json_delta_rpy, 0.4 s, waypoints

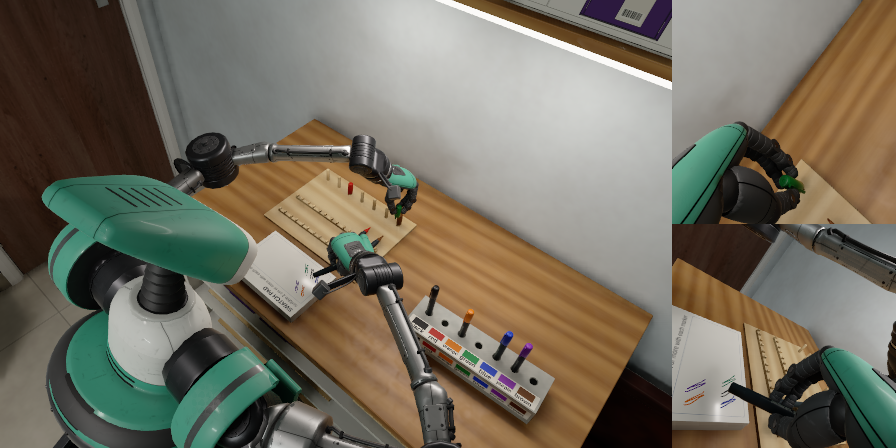R 461 -63 117, 14 27 -95, 40 87 30, 8, tips 15 36 125, 24 58 126, 6 59 125, -10 42 56, -22 41 51. L 680 -43 117, -1 2 -100, -95 31 1, 6, tips 15 -37 125, 24 -59 126, 6 -56 125, -10 -41 58, -22 -41 52. Base. Camera -3 -497 970, 48 46 -75, 71 -71 2

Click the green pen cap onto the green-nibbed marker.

{"right": {"position": {"x": 22.2, "y": -97.0, "z": 16.2}, "rotation": {"roll": -8.2, "pitch": -28.3, "yaw": 11.1}, "grip": 0.00, "thumb": {"thumb_x": 3.0, "thumb_y": 16.1, "thumb_z": -5.0}, "index": {"index_x": -2.7, "index_y": -10.0, "index_z": -3.1}, "middle": {"middle_x": -0.8, "middle_y": -6.7, "middle_z": -3.1}, "ring": {"ring_x": -0.8, "ring_y": 0.8, "ring_z": -0.8}, "little": {"little_x": 0.3, "little_y": 0.0, "little_z": 0.0}}, "left": {"position": {"x": -57.4, "y": -74.0, "z": 41.7}, "rotation": {"roll": -0.2, "pitch": 0.4, "yaw": -9.2}, "grip": 0.00, "thumb": {"thumb_x": 0.8, "thumb_y": -7.2, "thumb_z": -2.3}, "index": {"index_x": -1.0, "index_y": 5.3, "index_z": -1.9}, "middle": {"middle_x": -0.1, "middle_y": 2.2, "middle_z": -1.0}, "ring": {"ring_x": -0.5, "ring_y": -2.4, "ring_z": -1.4}, "little": {"little_x": 0.4, "little_y": 0.2, "little_z": 0.1}}, "base": {"forward": 0.0, "left": -0.1, "turn_left": 0.0}}
